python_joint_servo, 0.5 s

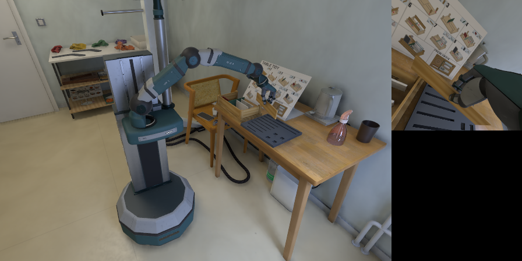R joints -78 45 65 34 0, 197 707 894, -1 -3 -100, 21 98 -3, 1, tips 15 39 124, 23 55 125, 7 55 125. Torso joints 499. Base. Camera 1074 -153 1475, -76 34 -56, 42 91 -2
arm.servo_j([-1.358, 0.788, 1.140, 0.597, 0.000])
arm.gripper.move(0.001)
arm.move_thumb(0.015, 0.039, 0.124)
arm.move_index(0.023, 0.055, 0.125)
arm.move_middle(0.007, 0.055, 0.125)
torso.move(0.499)
base.move(0.000, 0.000, 0.000)

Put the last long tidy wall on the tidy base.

arm.servo_j([-1.521, 0.834, 1.053, 0.653, 0.017])
arm.gripper.move(0.000)
arm.move_thumb(0.016, 0.056, 0.117)
arm.move_index(0.022, 0.047, 0.122)
arm.move_middle(0.006, 0.045, 0.120)
